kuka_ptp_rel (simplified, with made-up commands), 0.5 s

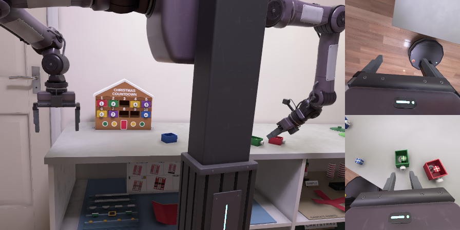R joints 8 95 -94 89 39 21 -104, 271 -521 65, 63 28 -72, 39 -92 -1, 38. L joints -51 74 28 123 -75 -21 110, 271 388 133, 0 0 -100, 0 -100 0, 110. Torso joints 827. Base. Camera -667 352 372, 91 -36 -20, -36 -93 6

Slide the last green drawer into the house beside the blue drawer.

R: PTP_REL {A1 1.50, A2 -6.89, A3 2.37, A4 -5.91, A5 -3.90, A6 -0.35, A7 -1.49}
